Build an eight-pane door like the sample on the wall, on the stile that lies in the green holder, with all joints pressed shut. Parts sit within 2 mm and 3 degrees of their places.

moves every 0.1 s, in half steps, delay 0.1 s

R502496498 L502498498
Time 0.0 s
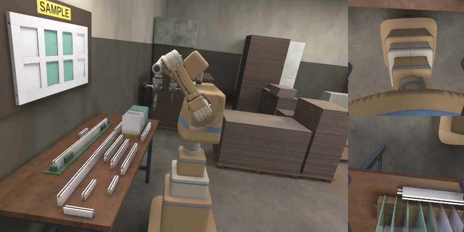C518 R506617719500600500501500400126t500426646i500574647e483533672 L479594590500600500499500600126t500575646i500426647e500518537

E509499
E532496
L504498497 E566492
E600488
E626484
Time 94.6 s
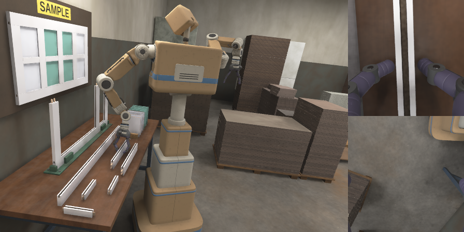C518 R624556700500600500404500470126t500426646i500574647e573481712 L430675580498594466400500508024t500520646i500479646e399564587

Lt500494500i500505500
Lt500494500i500504500
Lt500499499i500505500
Lt500493497i500509497
Lt500481490i500527486
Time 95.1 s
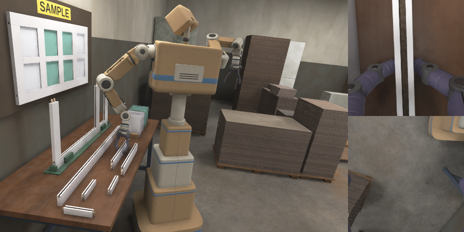C518 R624556700500600500404500470126t500426646i500574647e573481712 L430675580498594466400500508015t500515646i500484647e399564587

Lt500470483i500540474
Lt500468480i500543469
Li500543470
Lt500469482
Lt500470482
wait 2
L502484499
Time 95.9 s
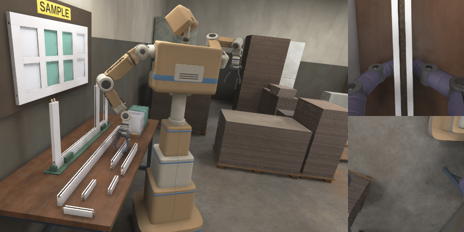C518 R624556700500600500404500470126t500426646i500574647e573481712 L430675580498594466400500508011t500513645i500485646e399564587

L502466499
L501440497
L499420498
L499412503
L496416511504500500500
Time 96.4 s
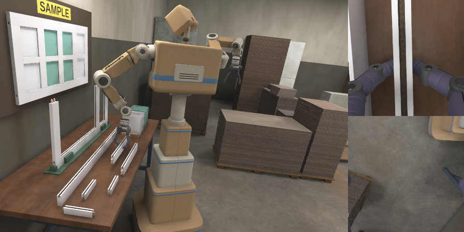C518 R624556700500600500404500470126t500426646i500574647e573481712 L430664580498594466400500508011t500513645i500485646e394558585

L486422537514504498500
L477432565527506492500
L470438589537506490500
L465438602543508489500
L462438608545508488500i500544469
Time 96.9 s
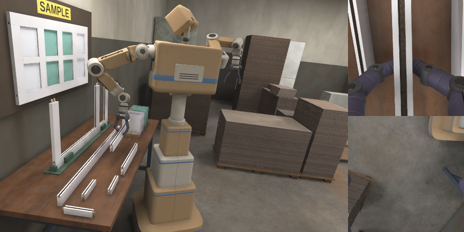C518 R624556700500600500404500470126t500426646i500574647e573481712 L425645594501599483401503511011t500513645i500485646e384540585

L461438611545508488500
L461438612547508487500
L462440610548508489500
L461438611548508489500
L461438611548508489500
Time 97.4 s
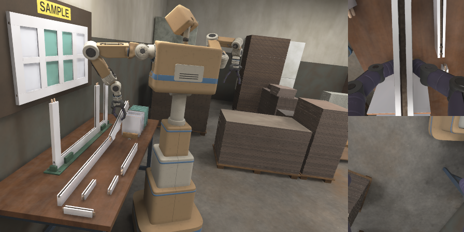C518 R624556700500600500404500470126t500426646i500574647e573481712 L416630623511597521402507520011t500513645i500485646e379517587

L461440611548508489500
L462442608546508490500
L463444601543508489500
L469450587538506491500
L479464560528504494500
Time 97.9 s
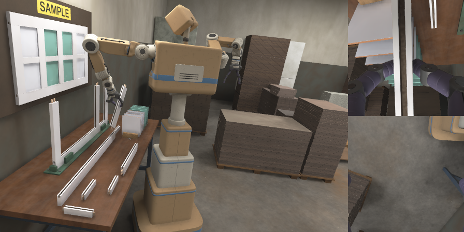C518 R624556700500600500404500470126t500426646i500574647e573481712 L406616651523580555405507530011t500513645i500485646e378510589

L487476539518502496500
L495488518
hold
hold
hold
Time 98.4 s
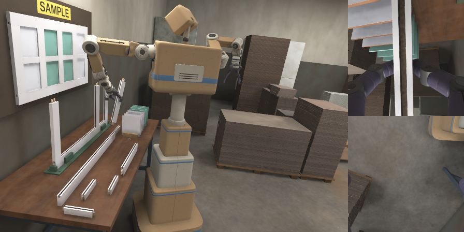C518 R623556700500600500404500470126t500426646i500574647e573481712 L403611661527571565406506533011t500513645i500485646e378511588

hold
hold
L503494497
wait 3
Lt500471483i500544468 B499501504
B497502516
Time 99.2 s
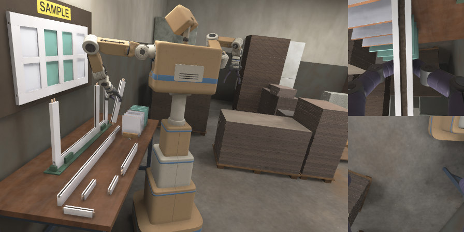C518 R623556700500600500404500470126t500426646i500574647e573481712 L403610661527571565406506532011t500513645i500485646e378511588

B493504533
B489505549
B486507562
B486508567
B485508569
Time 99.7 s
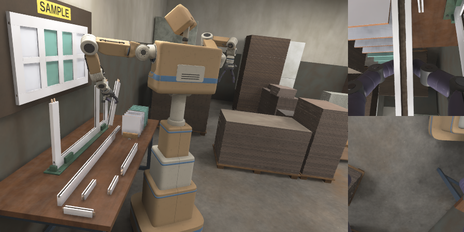C518 R612556708500600500409500458126t500426646i500574647e561481714 L398610641518571568402506520011t500513645i500485646e383511566

B486507563
B488506553
B492504538
B496502521
hold
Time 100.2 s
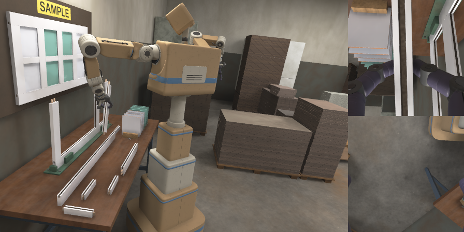C518 R591556718500600500420500441126t500426646i500574647e540481714 L396611609504571571400506500011t500513645i500485646e397511533

hold
hold
hold
L490502501512502501500
L474508506524504502500
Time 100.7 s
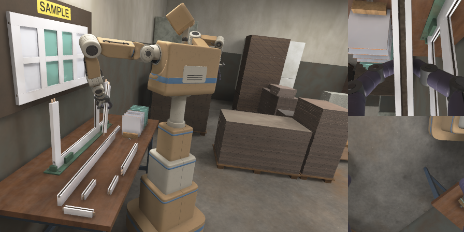C518 R590556719500600500420500440126t500426646i500574647e538481714 L396610608503571571400506498011t500513645i500485646e398511531

L457512510539508505500
L443512509549510506500
L428508508547508506500
L422502509537506505500
L414498509522504504500
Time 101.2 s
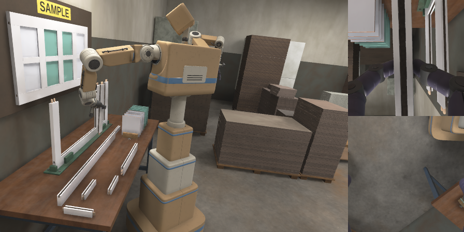C518 R590556719500600500420500440126t500426646i500574647e539481714 L383613611507544589400502506011t500513645i500485646e400530530

L412494509510500501500
L418494507504498500500
L434500504
L462510501
L486516501
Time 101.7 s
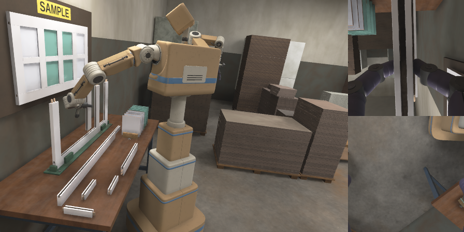C518 R590556719500600500420500440126t500426646i500574647e539481714 L362613613509534594400501509011t500513645i500485646e401545539

L500512500
hold
hold
Lt500471484i500544467
hold
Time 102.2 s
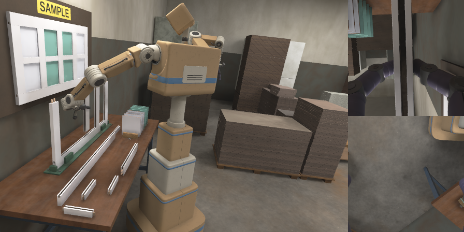C518 R590556719500600500420500440126t500426646i500574647e539481714 L360616613508534594400500508011t500513645i500485646e401549542

hold
hold
L504496498
hold
hold
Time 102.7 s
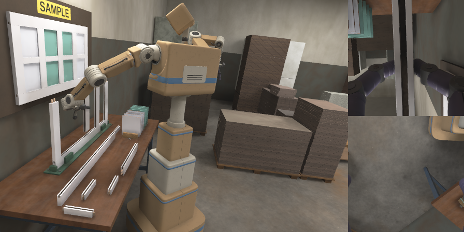C518 R590556719500600500420500440126t500426646i500574647e539481714 L360616613508534594400500508011t500513645i500486646e401549541

hold
L502500500500502502500
L500504502500504500500
L500504502500504500500
hold
hold
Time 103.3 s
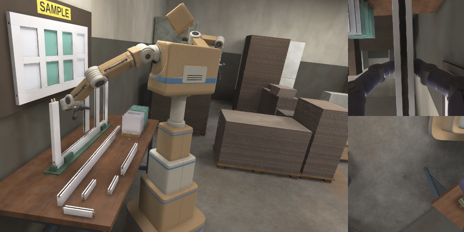C518 R590556719500600500420500440126t500426646i500574647e539481714 L360617613510534594401500510011t500513645i500486646e401550544

hold
L506500498500496500500
L506502498500494500500
L506500498500494500500
hold
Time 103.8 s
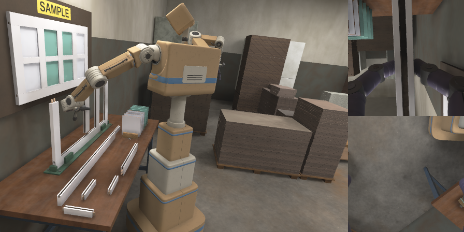C518 R590556719500600500420500440126t500426646i500574647e539481714 L360618613507534594400500508011t500513645i500486646e401551543

hold
hold
L502496502
L502498502
hold
L504500500
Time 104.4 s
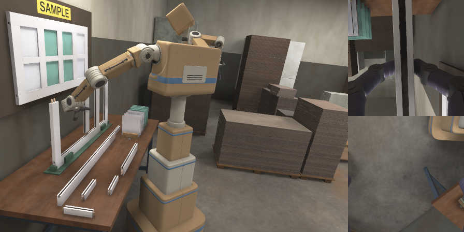C518 R590556719500600500420500440126t500426646i500574647e539481714 L360619613506534594400500507011t500513645i500486646e402551543

L504502500
L504506500
L504508500
L502510500
hold
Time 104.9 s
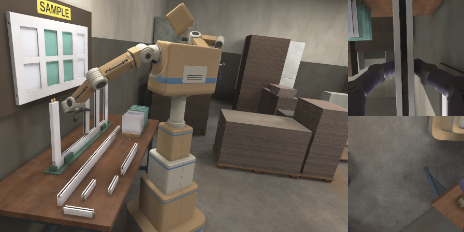C518 R590556719500600500420500440126t500426646i500574647e539481714 L360621613507534594400500507011t500513645i500486645e402553544

hold
hold
hold
L504500498
L504506498
L502508500500502500500
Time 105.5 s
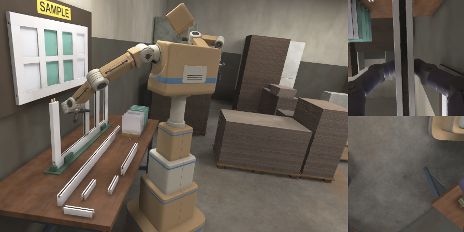C518 R590556719500600500420500440126t500426646i500574647e539481714 L360622613507534594400500507011t500513645i500486645e402554545

L502508502
L502508500
L504506500
L504502500
hold
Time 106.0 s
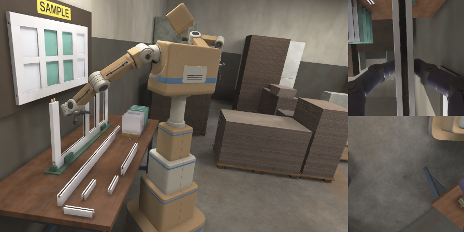C518 R590556719500600500420500440126t500426646i500574647e539481714 L360625613507534594400500508011t500513645i500486645e403558550

hold
hold
L502496500500500500500
hold
hold
hold
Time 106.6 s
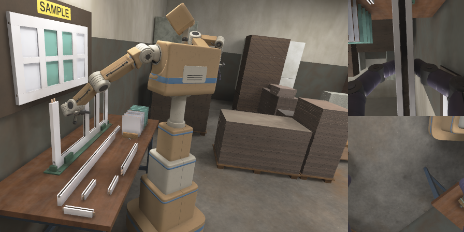C518 R590556719500600500420500440126t500426646i500574647e539481714 L359625613507534594400500508011t500513645i500486645e403558550

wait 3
L502496500
Lt500479490i500534480
Lt500494498i500511496
Lt500501500i500499500
Lt500503500i500497500
Lt500506500i500495500
Lt500509500i500492500
Lt500508500
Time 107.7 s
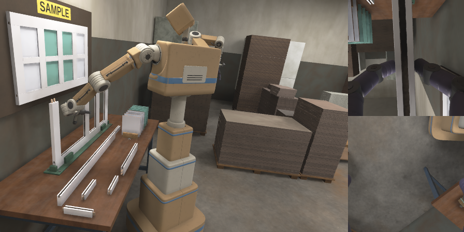C518 R590556719500600500420500440126t500426646i500574647e539481714 L359625613507534594400500508018t500517646i500482646e403558550

Lt500504500i500496501
L504494498
L505488488
L504478476
L500458458
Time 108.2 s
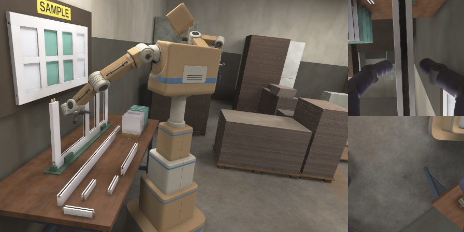C518 R590556719500600500420500440126t500426646i500574647e539481714 L360624613507534594400500508032t500524646i500476647e403557549

L502442448
L506436447
L519448458
L544466472
L571486480498500500500t500499500i500502500
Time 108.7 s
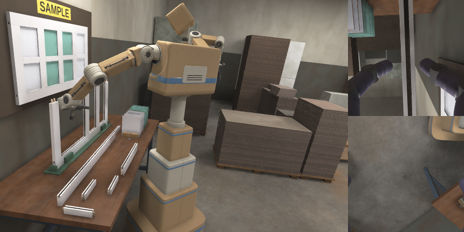C518 R590556719500600500420500440126t500426646i500574647e539481714 L360612601507535594400500507032t500524646i500476647e403545535

L588500475492500499500t500496499i500507498
L595510462484500497500t500499500i500502500
L595520442474498496500i500499500
L596528426465498495500
L599532417461498493500
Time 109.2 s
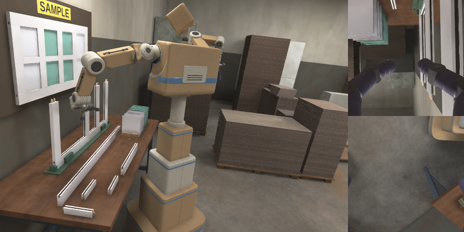C518 R590556719500600500420500440126t500426646i500574647e539481714 L381614592506546589400502506027t500523646i500479646e402528527

L597532418459498493500
L597532418459498495500
L599532417459498495500
L599532417457496494500
L599534417457496494500
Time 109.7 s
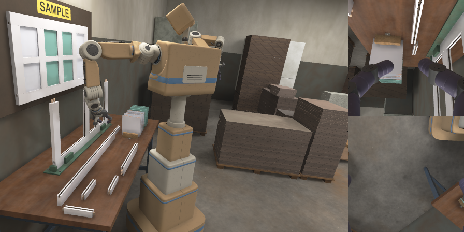C518 R590556719500600500420500440126t500426646i500574647e539481714 L406623570506574567400508500029t500523646i500477647e398516530

L597534418457496494500
L599534417457496494500
L596534420459498493500
L599536417457498494500
L597536418457496494500
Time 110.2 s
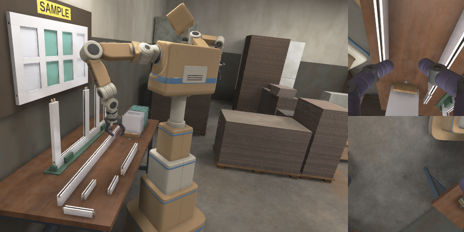C518 R590556719500600500420500440126t500426646i500574647e539481714 L431633548509593536401512493029t500523646i500477647e400519527

L597534418455496494500
L598534420455496496500
L596536422457496496500
L597538418457496494500
L597538418457496494500
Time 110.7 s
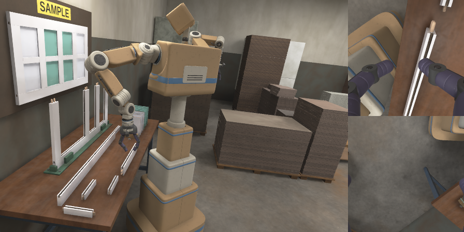C518 R590556719500600500420500440126t500426646i500574647e538481714 L456643526513599500402513484029t500523646i500477647e411531518

L597538418455496496500
L594538422457496496500
L584536429459496495500
L571530440466496497500
L549520458476496498500
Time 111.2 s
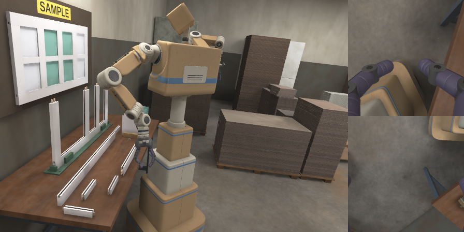C518 R590556719500600500420500440126t500426646i500574647e538481714 L480653504519592465403511477029t500523646i500477647e428547514

L532512473484498497500
L513506489
hold
hold
hold
